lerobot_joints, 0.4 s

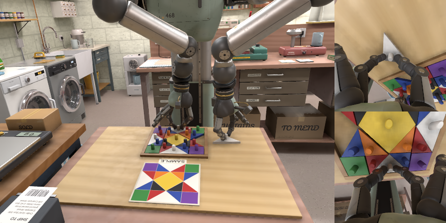R joints 87 -5 -125 118 -66 -16 -66, 272 -19 838, 1 -11 -99, 10 -99 11, 10, tips 0 -14 145, 23 95 135, 0 13 147, -23 95 135. L joints 88 29 -126 121 -61 -15 -40, 336 163 838, -8 6 -100, 78 -61 -10, 16, tips 0 18 145, 23 -100 132, 0 -16 146, -23 -102 129. Torso joints 811. Base. Camera 1147 122 1243, -91 -19 -36, -18 98 -6
{"right_j1.pos": 86.5, "right_j2.pos": -4.6, "right_j3.pos": -125.2, "right_j4.pos": 117.8, "right_j5.pos": -65.6, "right_j6.pos": -16.4, "right_j7.pos": -65.6, "right_grip.pos": 8, "right_thumb_x.pos": 0.0, "right_thumb_y.pos": -14.4, "right_thumb_z.pos": 145.0, "right_index_x.pos": 23.0, "right_index_y.pos": 95.3, "right_index_z.pos": 135.2, "right_middle_x.pos": 0.0, "right_middle_y.pos": 13.1, "right_middle_z.pos": 147.0, "right_ring_x.pos": -23.0, "right_ring_y.pos": 95.1, "right_ring_z.pos": 134.8, "left_j1.pos": 87.9, "left_j2.pos": 29.1, "left_j3.pos": -126.3, "left_j4.pos": 120.8, "left_j5.pos": -61.3, "left_j6.pos": -15.4, "left_j7.pos": -40.3, "left_grip.pos": 13, "left_thumb_x.pos": 0.0, "left_thumb_y.pos": 17.6, "left_thumb_z.pos": 144.8, "left_index_x.pos": 23.0, "left_index_y.pos": -99.7, "left_index_z.pos": 131.8, "left_middle_x.pos": 0.0, "left_middle_y.pos": -16.3, "left_middle_z.pos": 146.3, "left_ring_x.pos": -23.0, "left_ring_y.pos": -102.4, "left_ring_z.pos": 129.3, "t1.pos": 811.4, "forward.pos": 0.0, "left.pos": 0.0, "turn_left.pos": 0.0}

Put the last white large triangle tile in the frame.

{"right_j1.pos": 86.7, "right_j2.pos": -4.5, "right_j3.pos": -125.1, "right_j4.pos": 118.0, "right_j5.pos": -65.7, "right_j6.pos": -16.3, "right_j7.pos": -65.5, "right_grip.pos": 15, "right_thumb_x.pos": 0.0, "right_thumb_y.pos": -21.0, "right_thumb_z.pos": 144.9, "right_index_x.pos": 23.0, "right_index_y.pos": 95.2, "right_index_z.pos": 135.3, "right_middle_x.pos": 0.0, "right_middle_y.pos": 18.8, "right_middle_z.pos": 147.0, "right_ring_x.pos": -23.0, "right_ring_y.pos": 95.7, "right_ring_z.pos": 134.5, "left_j1.pos": 88.5, "left_j2.pos": 29.3, "left_j3.pos": -126.0, "left_j4.pos": 121.5, "left_j5.pos": -61.8, "left_j6.pos": -14.9, "left_j7.pos": -39.9, "left_grip.pos": 0, "left_thumb_x.pos": 0.0, "left_thumb_y.pos": 10.3, "left_thumb_z.pos": 144.8, "left_index_x.pos": 23.0, "left_index_y.pos": -103.2, "left_index_z.pos": 128.5, "left_middle_x.pos": 0.0, "left_middle_y.pos": -10.3, "left_middle_z.pos": 146.3, "left_ring_x.pos": -23.0, "left_ring_y.pos": -102.4, "left_ring_z.pos": 129.4, "t1.pos": 811.5, "forward.pos": 0.2, "left.pos": -0.1, "turn_left.pos": 0.0}
